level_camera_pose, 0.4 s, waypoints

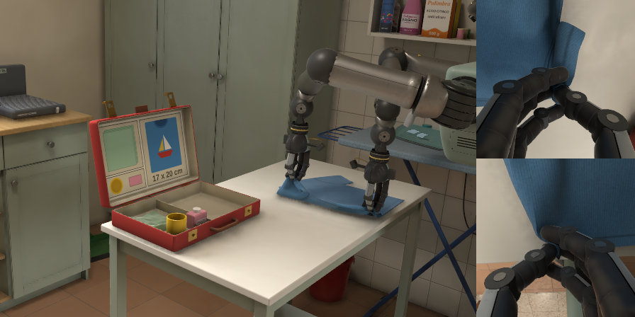R 459 615 1643, -2 100 -1, 62 2 79, 0, tips 0 -7 145, 23 -5 144, 0 10 149, -23 -7 143. L 222 574 1783, -3 100 -4, -61 -5 -79, 0, tips 0 7 144, 23 3 144, 0 -10 148, -23 5 144. Base. Camera 662, 2 28 96, 100 -6 0
R615654661498600499562502579000t500500500i500500500m500500500r500500500 L555643696497600496439495421000t500500500i500500500m500500500r500500500 B500500500

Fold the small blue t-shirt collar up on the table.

R615653662498600498562503579000t500512494i500499500m500487495r500499500 L558642699497600496439495421000t500489495m500512495
